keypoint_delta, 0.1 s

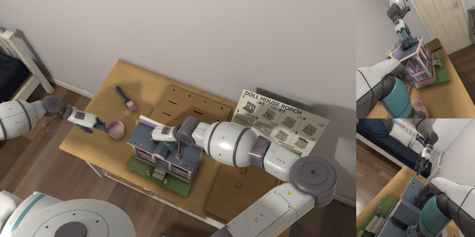R -67 1190 467, 0 100 1, -90 0 44, 51, tips 21 21 153, 33 92 155, 9 92 154. L -394 1267 568, 26 97 -2, -96 26 9, 46, tips 21 -12 153, 21 -103 154, 9 -54 93. Base. Camera 1441, 0 89 45, 100 0 0

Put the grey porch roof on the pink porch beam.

R500500500489499506513499494t500501500i500500500m500500500 L500500500496500501504498500i500500500m500500499 B500500500
